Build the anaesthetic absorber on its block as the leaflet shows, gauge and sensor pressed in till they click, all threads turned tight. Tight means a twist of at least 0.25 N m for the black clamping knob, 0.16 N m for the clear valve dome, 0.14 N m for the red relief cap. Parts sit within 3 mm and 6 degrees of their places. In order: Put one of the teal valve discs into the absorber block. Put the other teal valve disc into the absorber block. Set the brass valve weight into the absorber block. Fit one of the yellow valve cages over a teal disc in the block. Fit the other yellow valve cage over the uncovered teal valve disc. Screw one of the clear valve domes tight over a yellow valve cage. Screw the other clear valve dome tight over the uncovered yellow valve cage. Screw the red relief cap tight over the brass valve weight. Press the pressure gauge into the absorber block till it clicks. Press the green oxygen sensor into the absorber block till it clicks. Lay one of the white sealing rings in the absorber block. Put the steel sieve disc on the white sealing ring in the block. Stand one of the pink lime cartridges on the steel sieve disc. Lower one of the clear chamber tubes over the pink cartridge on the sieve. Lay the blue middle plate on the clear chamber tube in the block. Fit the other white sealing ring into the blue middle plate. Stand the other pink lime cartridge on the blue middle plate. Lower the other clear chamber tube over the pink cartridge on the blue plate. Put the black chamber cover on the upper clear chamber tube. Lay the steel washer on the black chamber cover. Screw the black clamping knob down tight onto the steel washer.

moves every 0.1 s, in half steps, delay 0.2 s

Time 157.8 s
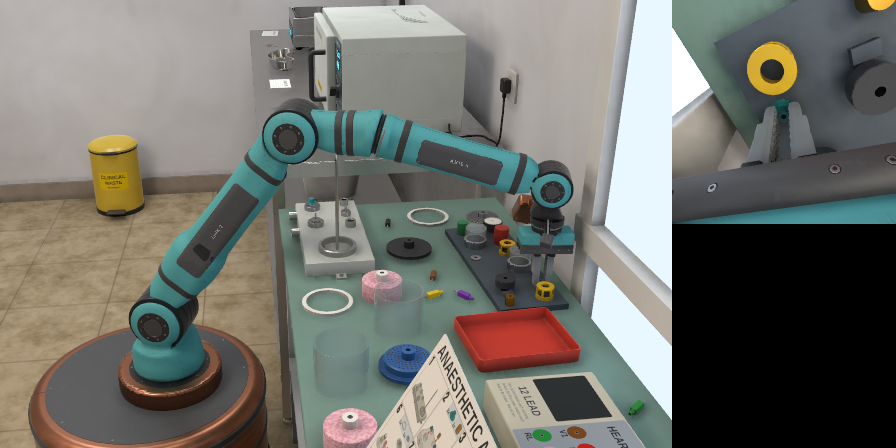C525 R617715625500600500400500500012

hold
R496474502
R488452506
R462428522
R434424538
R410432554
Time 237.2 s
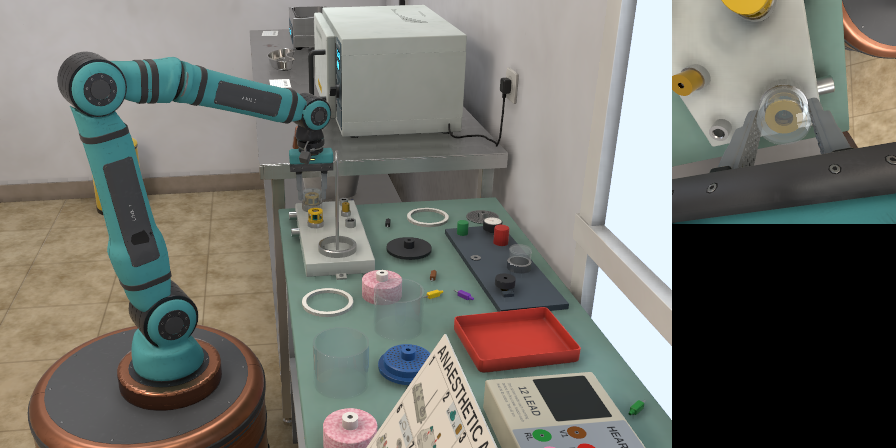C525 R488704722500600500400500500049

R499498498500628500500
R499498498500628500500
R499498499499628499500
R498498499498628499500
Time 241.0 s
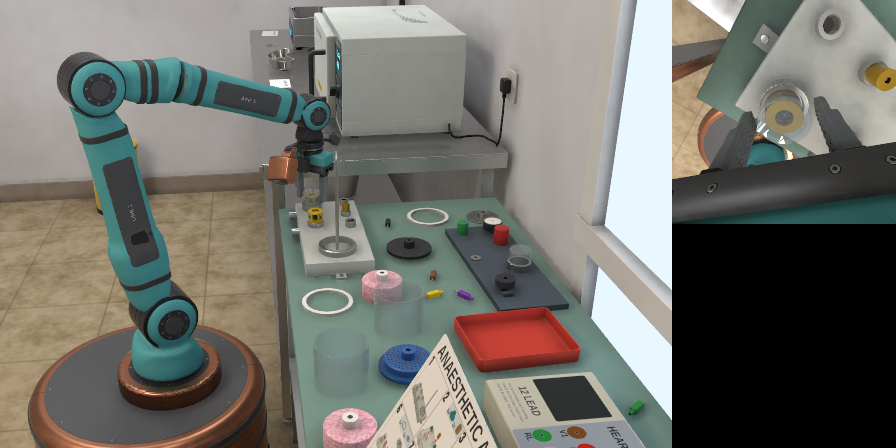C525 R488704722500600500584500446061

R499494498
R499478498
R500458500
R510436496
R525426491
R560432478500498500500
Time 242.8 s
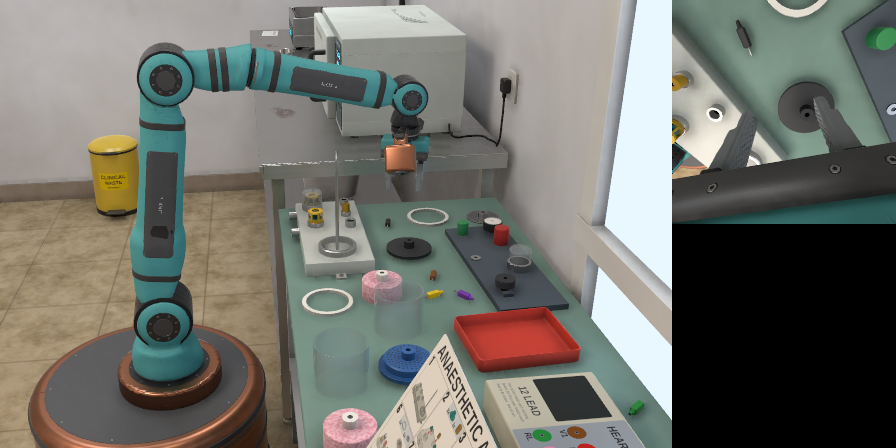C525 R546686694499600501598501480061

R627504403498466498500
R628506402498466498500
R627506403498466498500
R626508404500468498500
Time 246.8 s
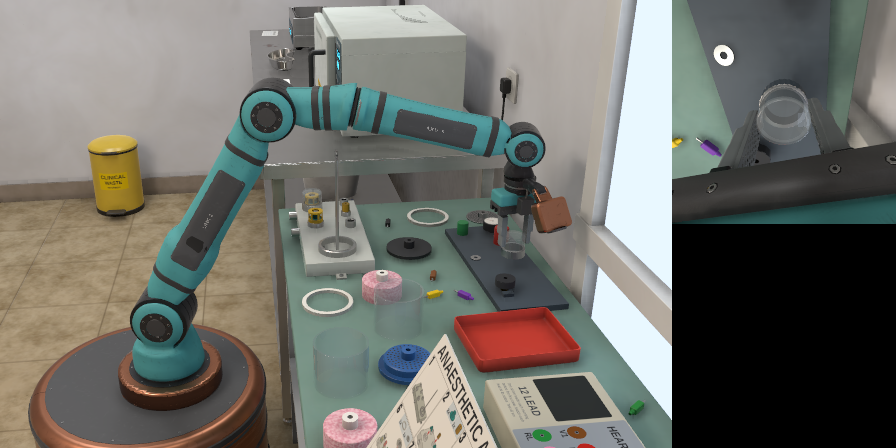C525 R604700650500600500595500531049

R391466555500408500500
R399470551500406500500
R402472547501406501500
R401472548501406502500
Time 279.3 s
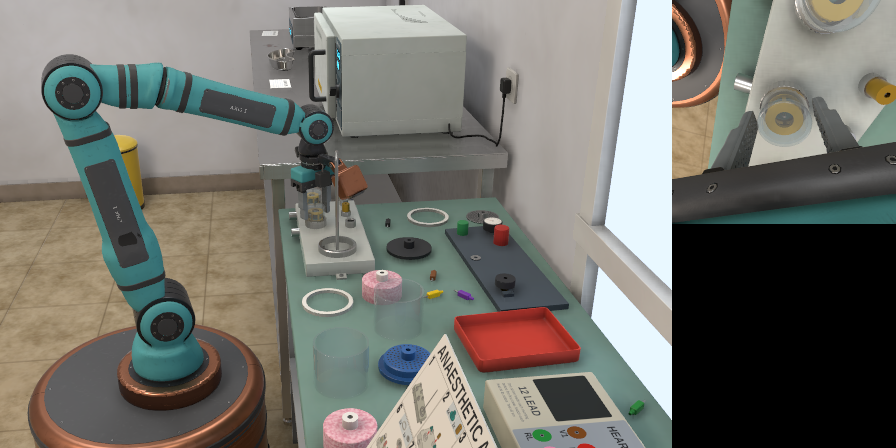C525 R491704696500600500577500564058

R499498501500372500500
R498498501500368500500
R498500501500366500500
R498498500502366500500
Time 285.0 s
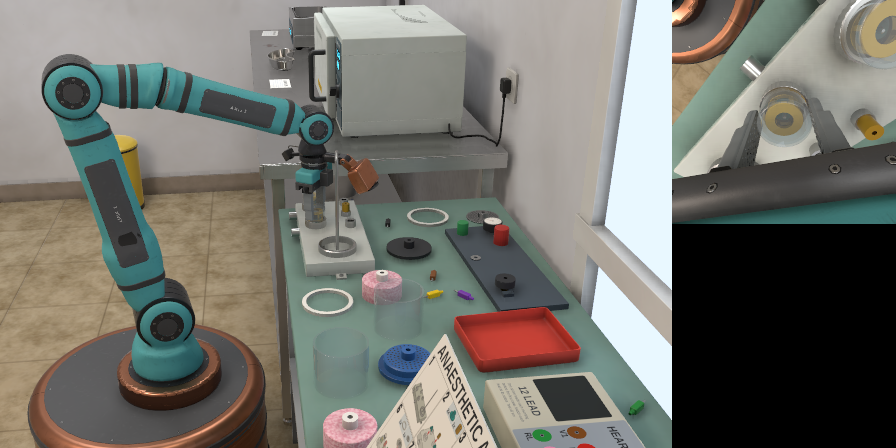C525 R491705696500600500543500590049

hold
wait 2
R499486498
R499466498
R504444498
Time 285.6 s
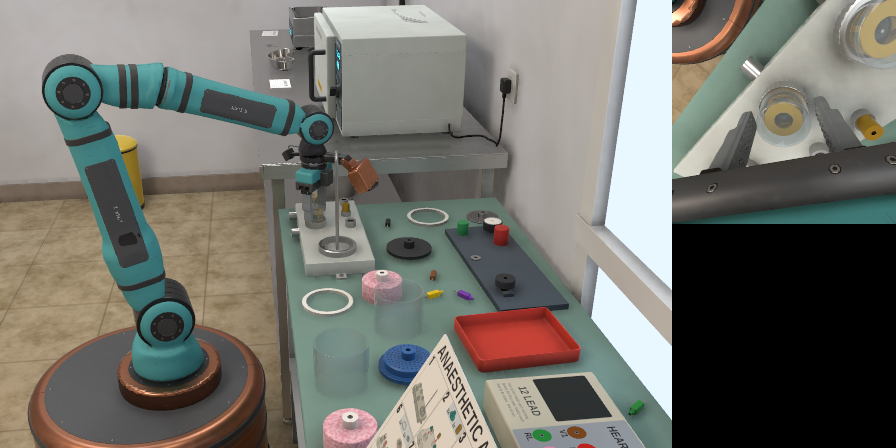C525 R491705696500600500543500590061

R514428498
R543428493500496500500
R581440489500486500500
R618458483500466500500
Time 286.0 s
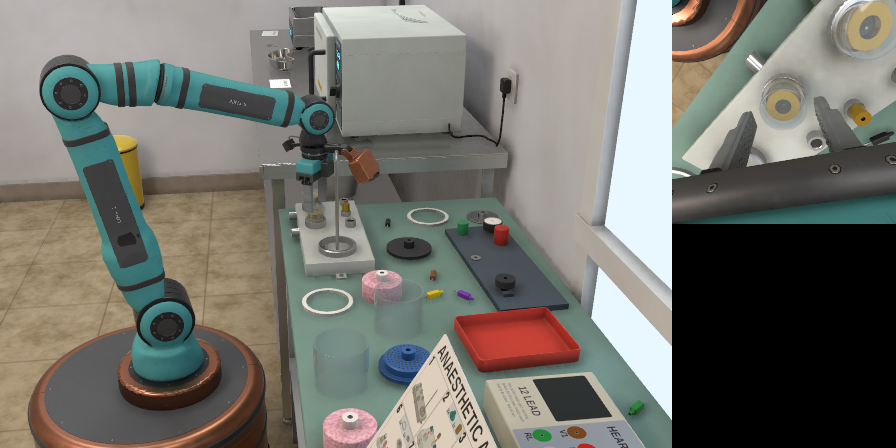C525 R492697696500600500543500590061

R642476480500442500500
R652488478500424500500
R654494478500412500500
R652496478500408498500
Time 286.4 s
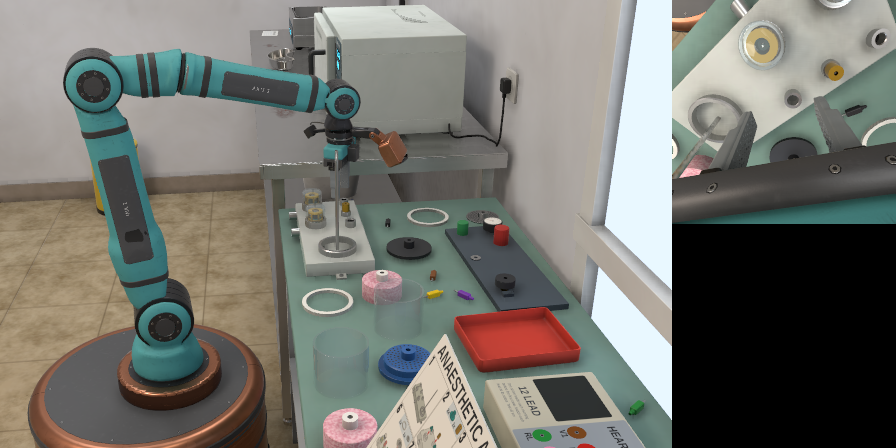C525 R510688693500600500526500597061

R652498477500406498500
R651500478500406498500
R651502477500406500500
R650504478501408498500
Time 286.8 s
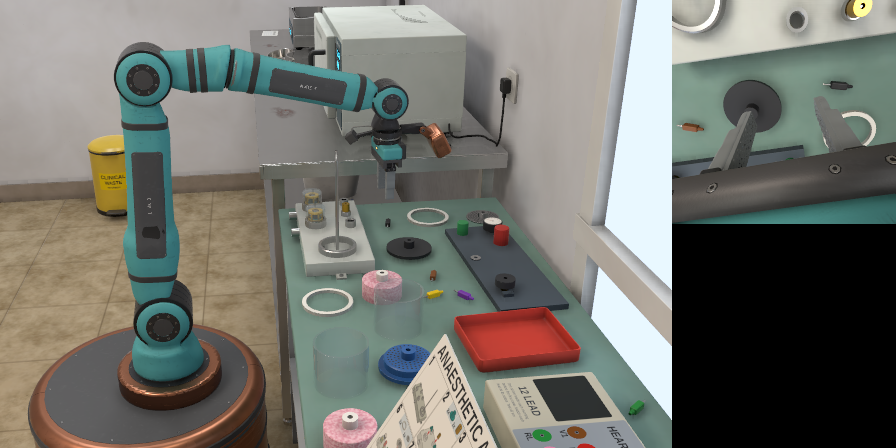C525 R534687690499600500478500597061

R651506476501408498500
R650508477501408499500
R653510477499408498500
R646514478499420498500
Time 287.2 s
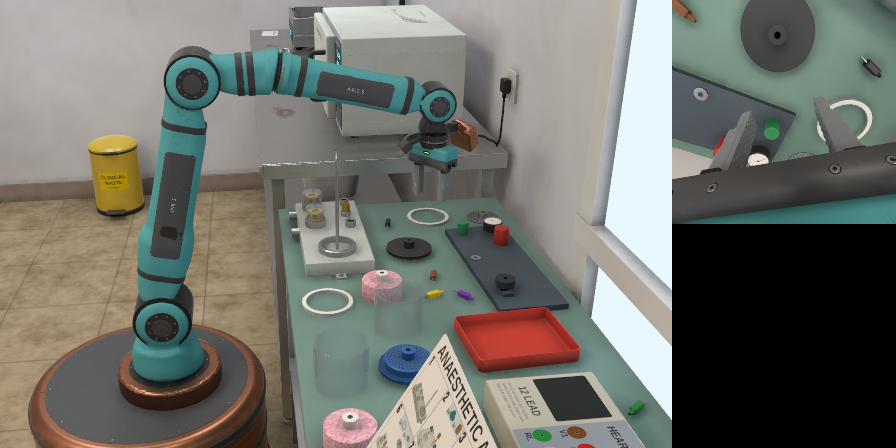C525 R562688686500600500428500569061

R635518481499438498500
R613528482500460500500
R589540485500478500500
R559546490
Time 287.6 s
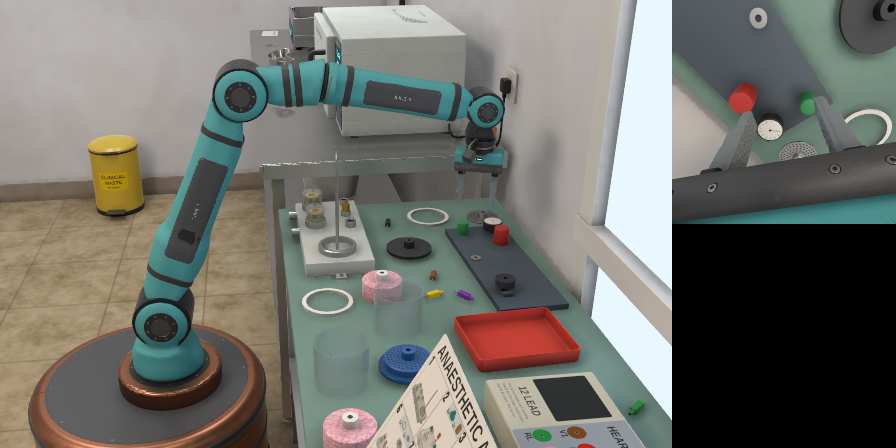C525 R589690682500600500403500523061

R532544495
R512532497
hold
hold
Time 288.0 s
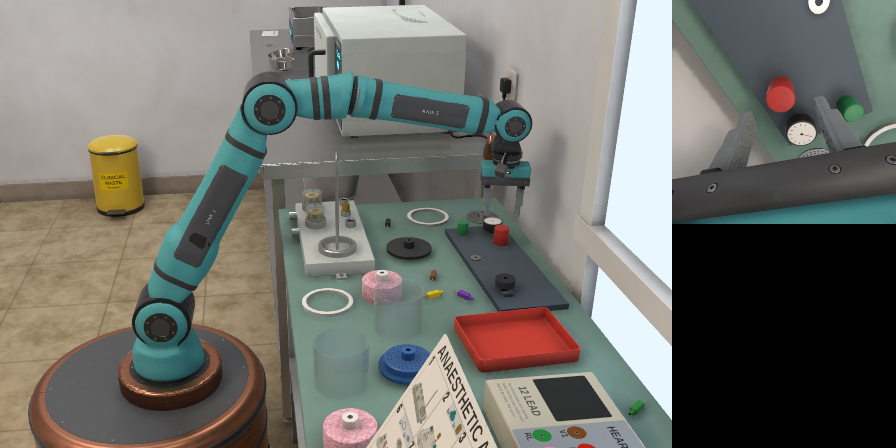C525 R605699680499600500400499509061

hold
R498498500
hold
R498506500500500500489
R498520498
R498534498
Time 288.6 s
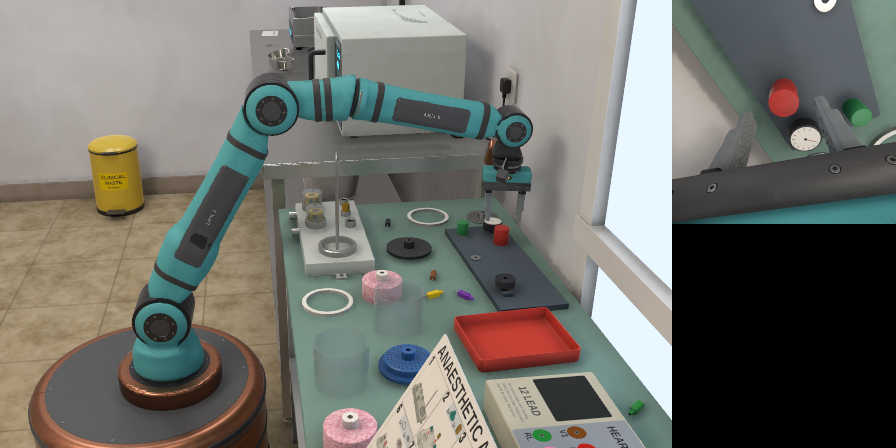C525 R605701680500600500400500509061

R498542498
R498540500
R498532500
R498520500
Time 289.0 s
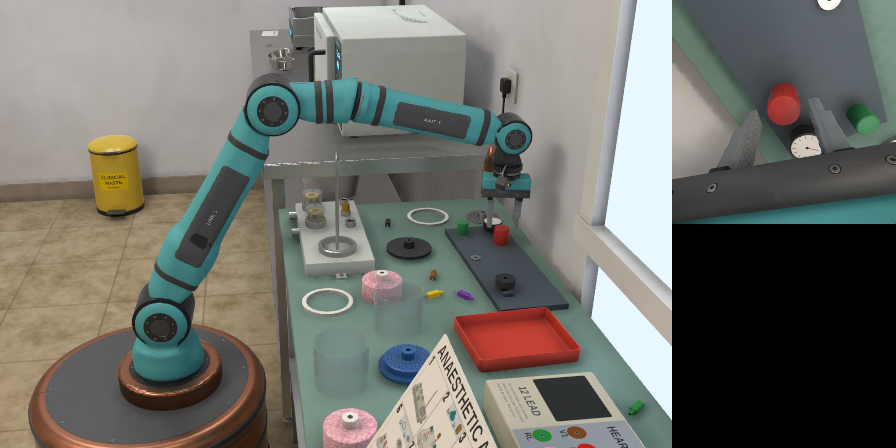C525 R605707680500600500400500509050

R498508498
hold
hold
hold
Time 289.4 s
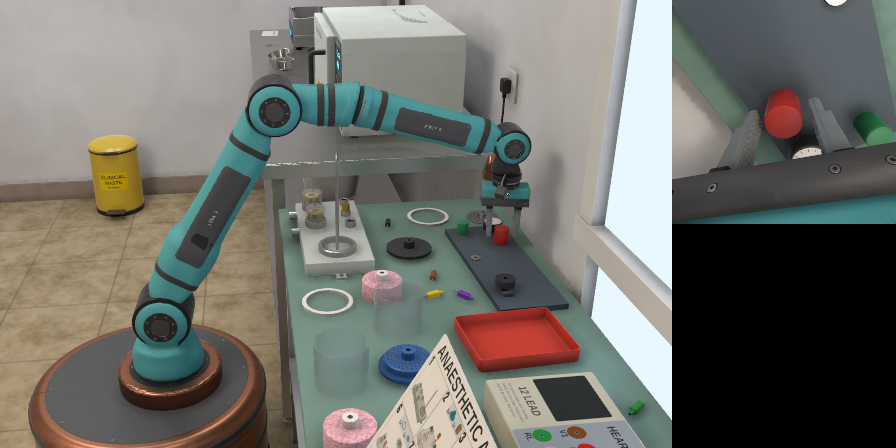C525 R605712680500600500400500509050

R498496500500500500481
hold
hold
hold
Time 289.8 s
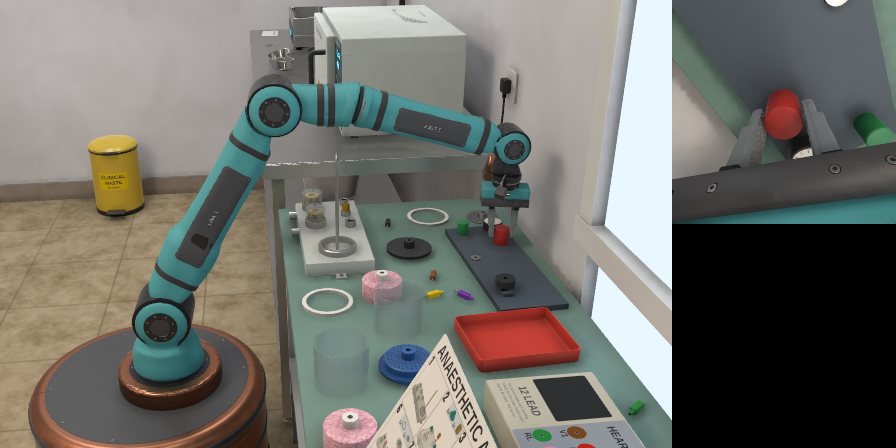C525 R605712680500600500400500509035

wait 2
R496476498
R488454501500498498500
R465432509500494498500
R436426520500488500500
R400434530500466500500
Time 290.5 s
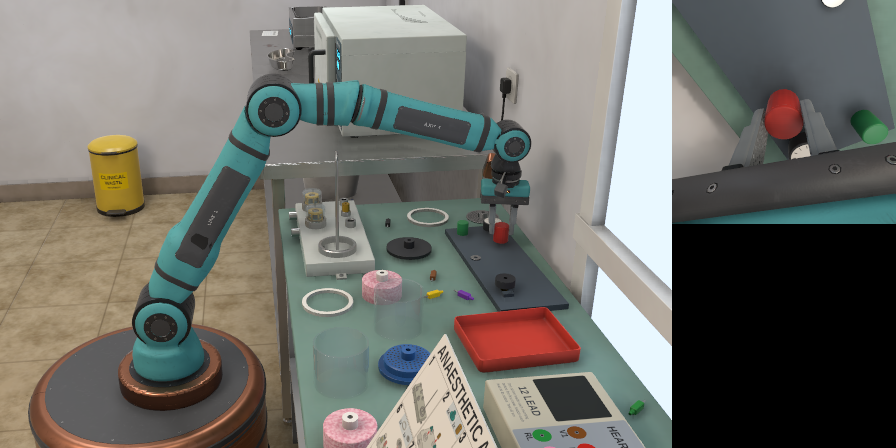C525 R604709680500600500400500509035

R376448538500444500500
R364460543500424500500
R363468544502414502500
R364472542502410502500
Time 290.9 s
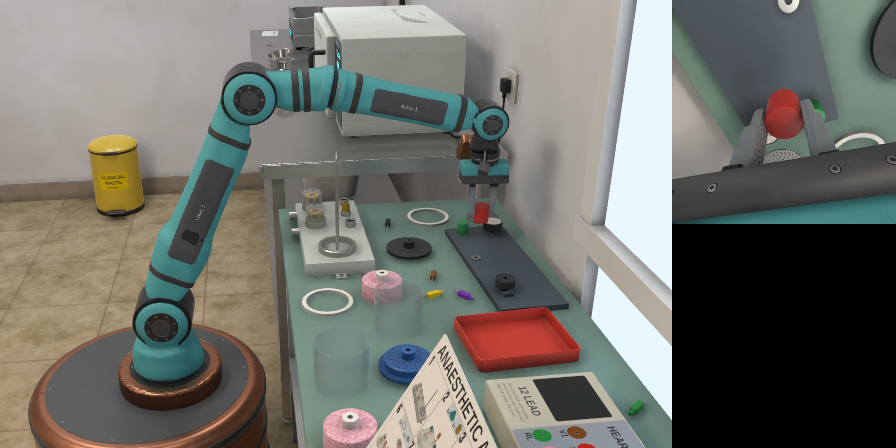C525 R593698684500600500400500496035

R365474544501408503500
R363476544499408502500
R364478544499408502500
R365480543499408501500
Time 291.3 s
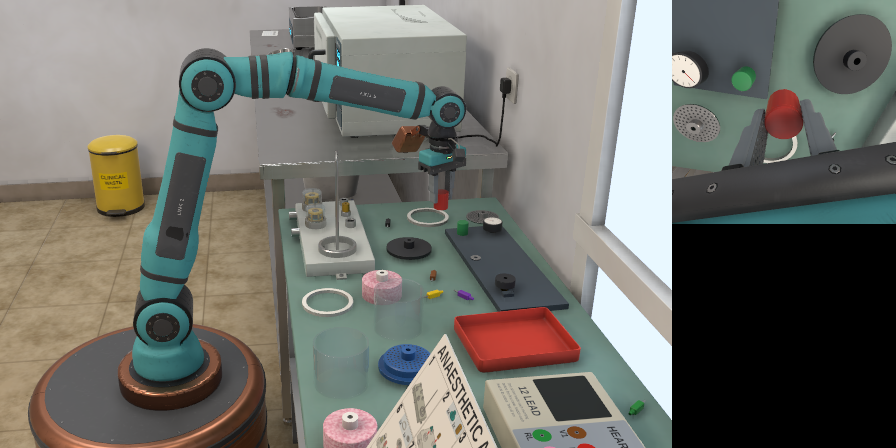C525 R566692693501600500420501441035

R363482544501408502500
R362486545501410502500
R363488544501414502500
R368494542500430502500
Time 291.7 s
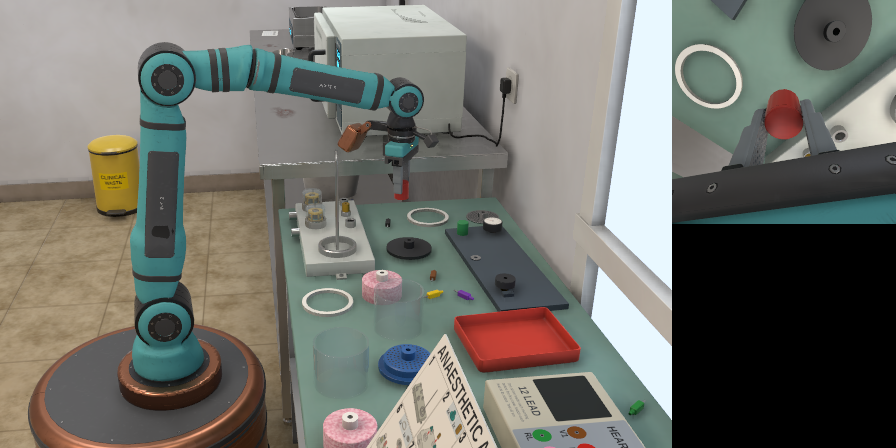C525 R542689701501600500465500407035

R379504539500450502500
R403524530500472502500
R432540520500486502500
R462546511
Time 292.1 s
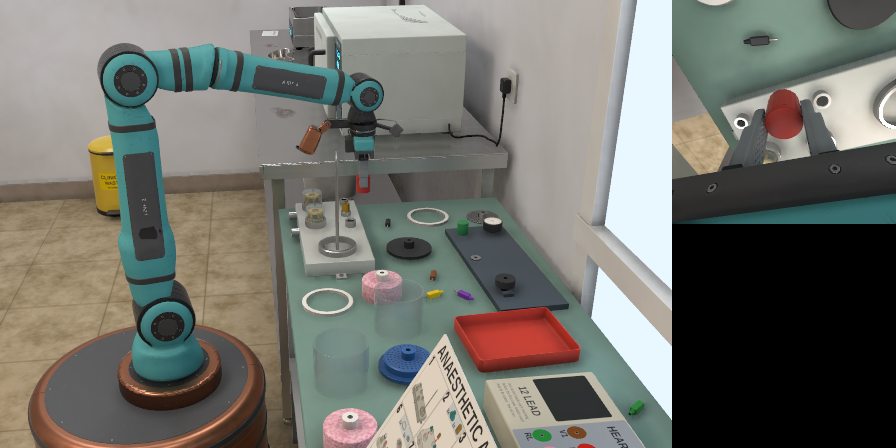C525 R521688708501600500506500400035

R483540506
R492524501
hold
hold
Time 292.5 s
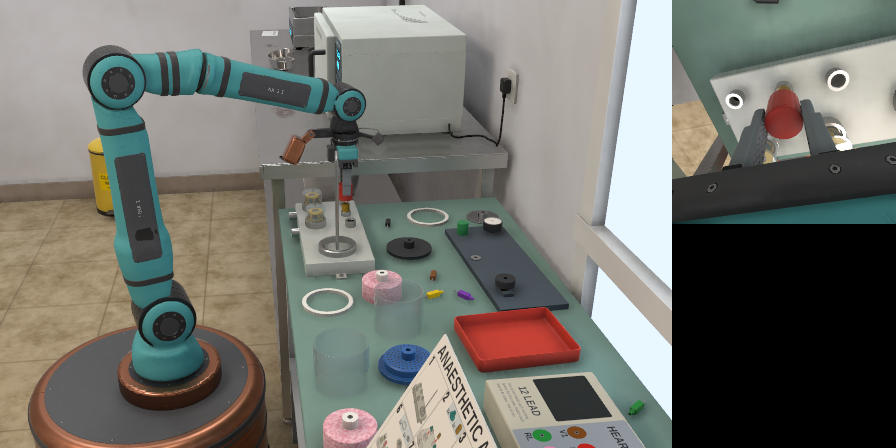C525 R510696712500600500515500401035

hold
hold
R500512498
R500528498
R500538498
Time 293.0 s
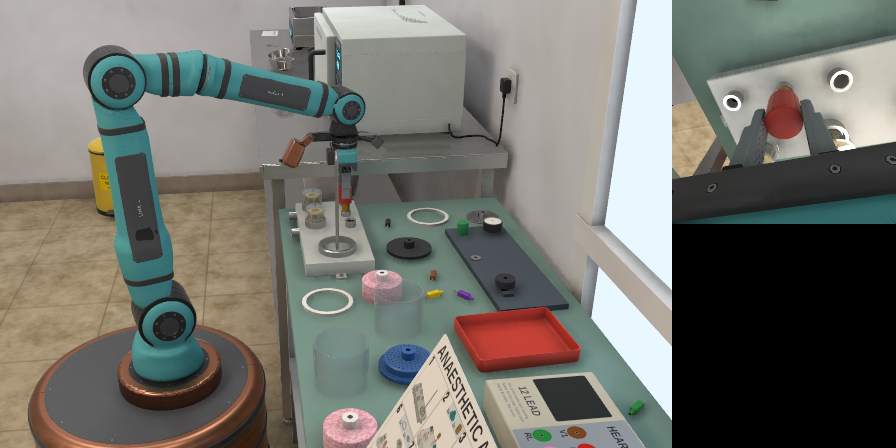C525 R509697712500600500515500401035

R500536500
R500524500
R498514500
hold
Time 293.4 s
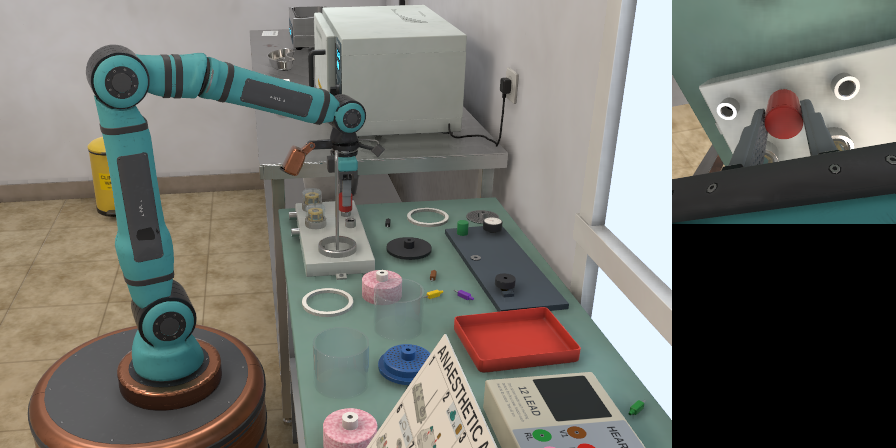C525 R510702712500600500515500401035

hold
hold
R498498500500546500500
R498500500500592500500
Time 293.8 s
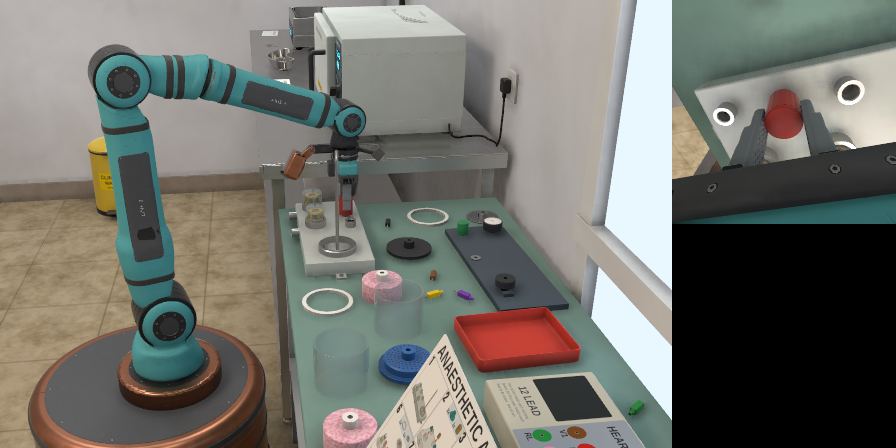C525 R510705712500600500515500401035

R498500500500624500500
R498500500500630498500
R498500501500632500500
R498500501500632500500
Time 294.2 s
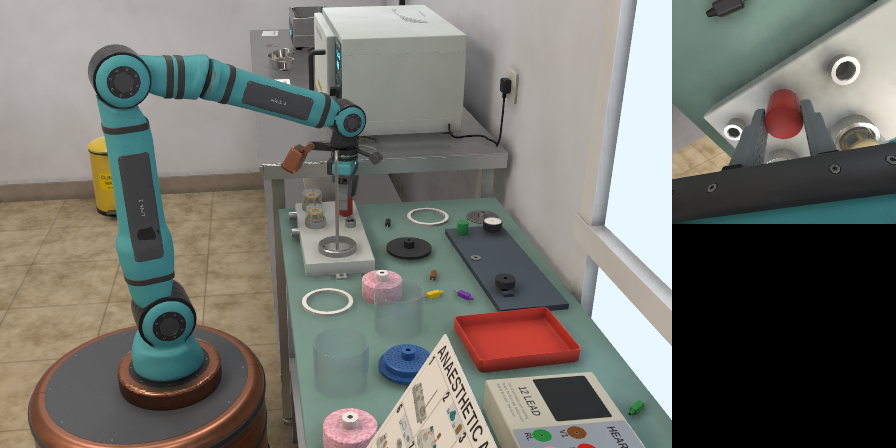C525 R510705712500600500471500404035

R497500500502632499500
R497500500501632498500
R498500499500632500500
R498500499500634500500
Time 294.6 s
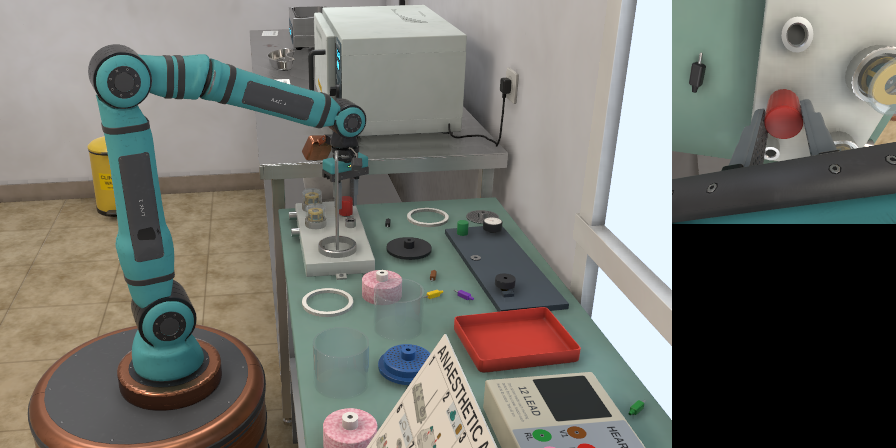C525 R510705712500600500410500455035

R498500500500634500500
R498500500500632498500
R497500499500632500500
R497500499500632500500
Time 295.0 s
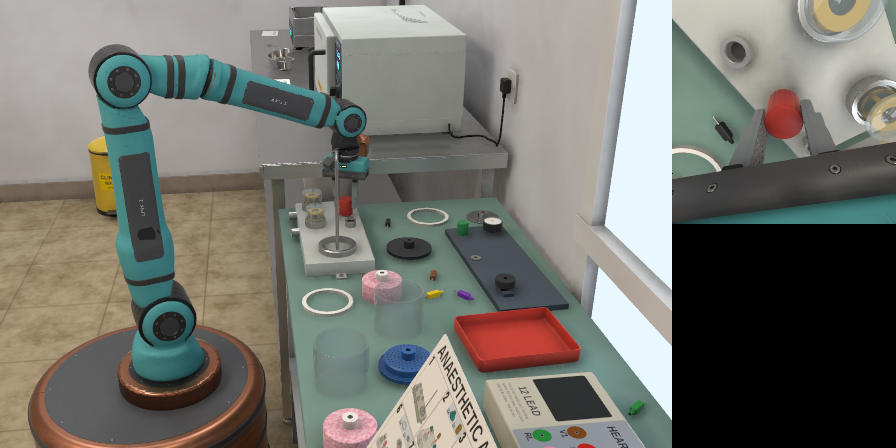C525 R510705712500600500407500536035

R497500500500632500500
R498500499500632500500
R498500499500634500500
R498500500500634500500
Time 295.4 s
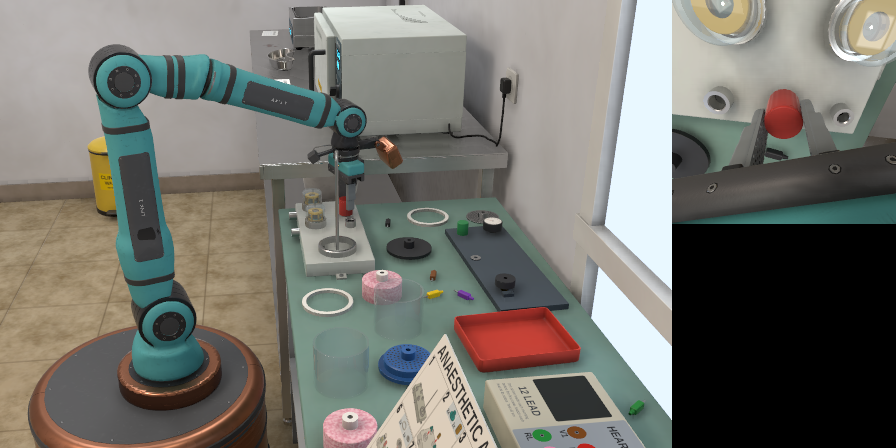C525 R510705712500600500462500593035

R498500500500632500500
R498500499500632500500
R497500499500632500500
R497500500500632500500
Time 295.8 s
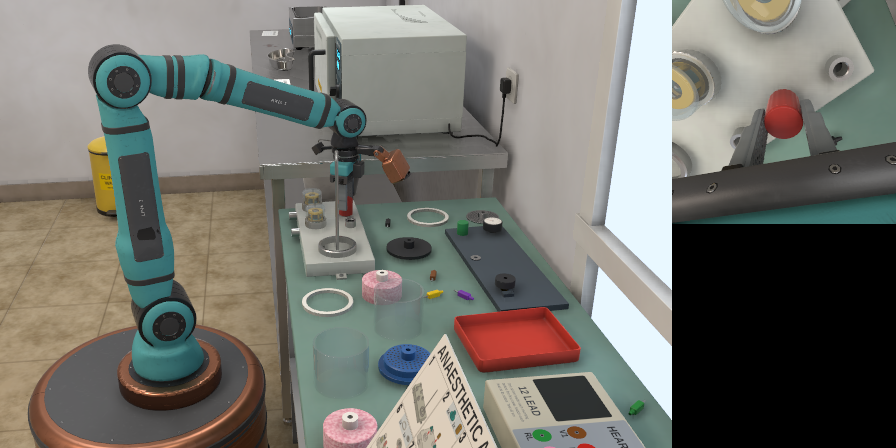C525 R510705711500600500542500591035

R497500500500632500500
R496500500500632500500
R496500499500634500500
R496500500500634500500
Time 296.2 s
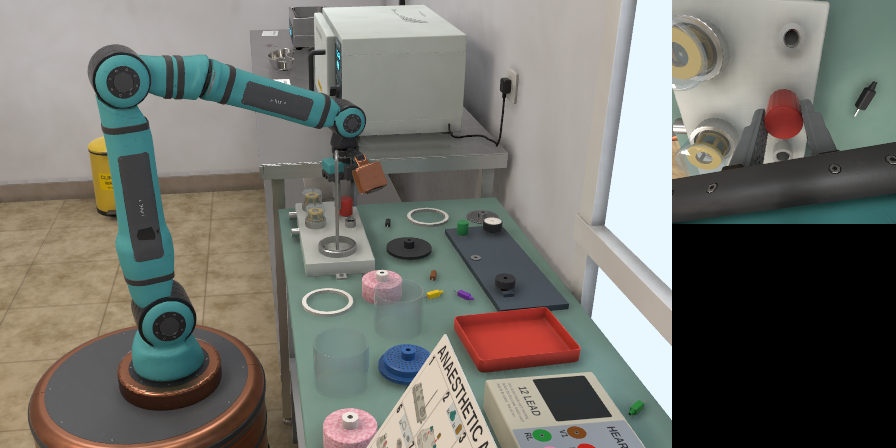C525 R510705711500600500591500540035

R496500500500632500500
R496500501500624500500
R497500499500586500500
R497498500500544500500
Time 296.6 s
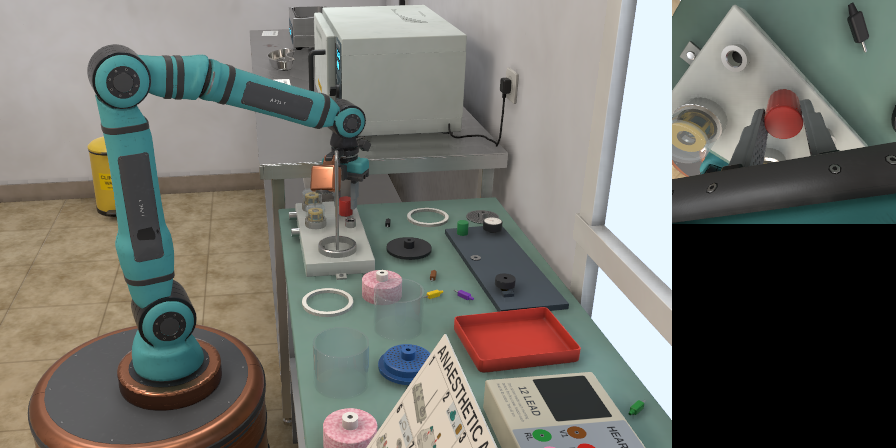C525 R510705711500600500587500451035

hold
hold
hold
R497498500500500500510
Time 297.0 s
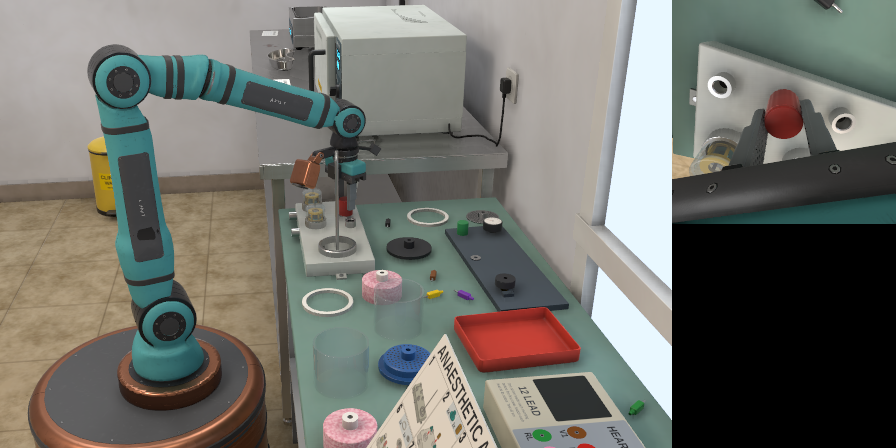C525 R510705711500600500562500422035

hold
R498498499
hold
hold
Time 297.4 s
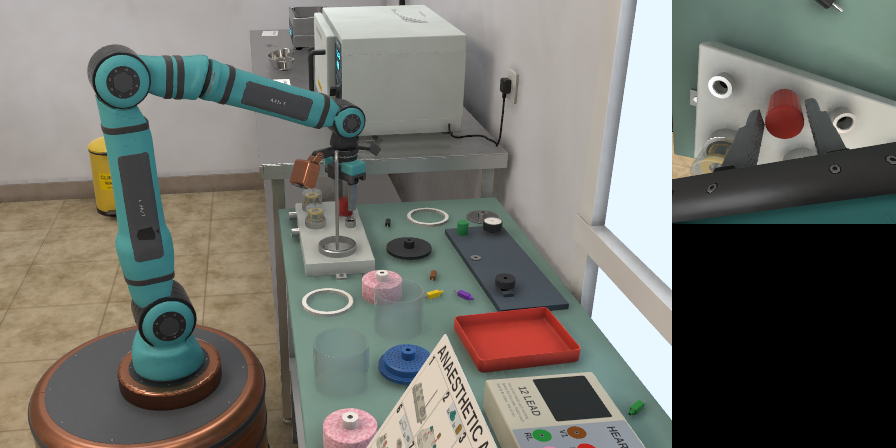C525 R510706712500600500562500422045

hold
R498498499500492500500
R498498499500454500500
R498498499500412500500
R497498500500382500500
R497498500500372500500
